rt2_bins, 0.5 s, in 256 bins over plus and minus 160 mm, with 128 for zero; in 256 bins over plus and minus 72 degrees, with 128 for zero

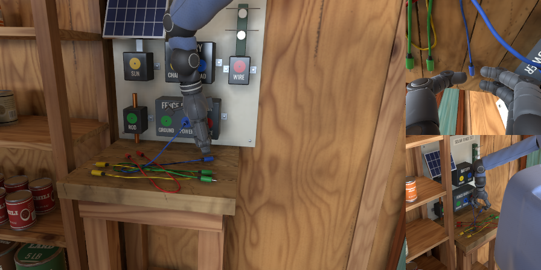R 846 -79 813, 23 -12 -97, 80 59 11, 24, tips 0 -24 158, 15 23 160, -15 23 160. Camera 160 -465 1093, 83 48 -29, 50 -86 2

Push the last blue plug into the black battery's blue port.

0 128 128 103 129 133 141 217 128 128 128 128 128 129 128 127 128
